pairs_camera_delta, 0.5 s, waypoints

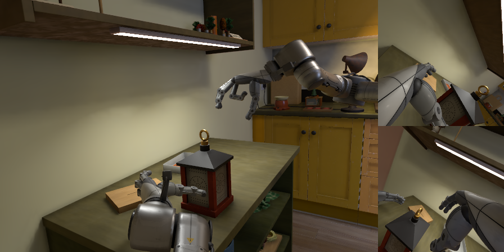R 139 -50 813, -33 92 20, -88 -38 29, 79, tips 11 3 134, 26 99 135, 7 99 135, -11 43 71. L -30 145 694, 60 -6 80, 80 7 -59, 104, tips 6 38 116, 25 -141 113, 6 -141 114, -11 -142 110. Base. Camera 409, -6 -98 -19

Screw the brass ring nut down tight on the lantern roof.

R: position x=+43 y=-11 z=+14 rotation rx=-2.5 ry=-8.2 rz=+2.4 grip=+1 thumb thumb_x=+0 thumb_y=+0 thumb_z=+0 index index_x=+0 index_y=+0 index_z=+0 middle middle_x=+0 middle_y=+0 middle_z=+0 ring ring_x=+0 ring_y=+0 ring_z=+0 | L: position x=-3 y=-1 z=-5 rotation rx=-0.5 ry=-0.3 rz=-0.4 thumb thumb_x=+0 thumb_y=+1 thumb_z=-1 index index_x=+0 index_y=+0 index_z=+0 middle middle_x=+0 middle_y=+0 middle_z=+1 ring ring_x=+0 ring_y=+0 ring_z=-1 | base forward=+0 left=+1 turn_left=+0.0
